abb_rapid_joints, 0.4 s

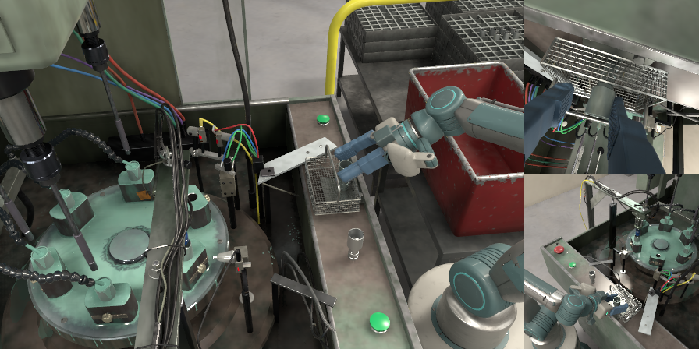R joints 68 -27 136 58 61 -93, 310 -203 60, 80 -1 -60, 1 100 0, 51. Torso joints 82. Camera 515 519 751, -2 -73 -68, -100 7 -5
MoveAbsJ [68.3,-27.4,135.8,57.7,61.4,-92.8], vmax, fine, tool0;
g_MoveTo 50.6;
Set_torso [82.2];

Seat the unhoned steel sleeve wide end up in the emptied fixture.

MoveAbsJ [73.4,-29.5,134.5,56.1,67.4,-92.6], vmax, fine, tool0;
